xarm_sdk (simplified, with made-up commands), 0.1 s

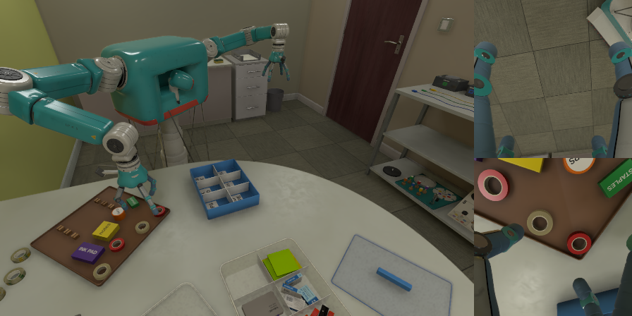R 378 -458 116, -1 0 -100, 14 99 0, 71, tips 0 -45 123, 96 0 109, 0 40 123, -96 0 108. L 364 455 276, 0 0 -100, 0 -100 0, 126, tips 0 73 123, 73 0 123, 0 -73 123, -73 0 123. Base. Camera 937 -741 645, -47 68 -56, 82 57 0
right.set_servo_cartesian([378.0, -458.1, 115.8, -179.9, -0.4, 171.7])
right.set_gripper_position(480)
right.move_thumb(0.0, -44.9, 123.1)
right.move_index(96.2, 0.0, 108.6)
right.move_middle(0.0, 39.7, 123.2)
right.move_ring(-96.1, 0.0, 108.4)
left.set_servo_cartesian([363.6, 455.0, 275.5, -180.0, 0.0, 0.1])
left.set_gripper_position(850)
left.move_thumb(0.0, 72.7, 123.1)
left.move_index(72.8, 0.0, 123.1)
left.move_middle(0.0, -72.7, 123.1)
left.move_ring(-72.8, 0.0, 123.1)
base.move(0.0, 0.0, 0.0)

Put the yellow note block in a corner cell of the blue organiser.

right.set_servo_cartesian([345.3, -511.6, 110.5, -179.9, -0.4, 186.5])
right.set_gripper_position(423)
right.move_thumb(0.0, -39.2, 122.6)
right.move_index(96.6, 0.0, 108.4)
right.move_middle(0.0, 34.5, 122.0)
right.move_ring(-95.2, 0.0, 109.3)
left.set_servo_cartesian([363.3, 455.2, 275.3, -179.9, 0.0, 0.1])
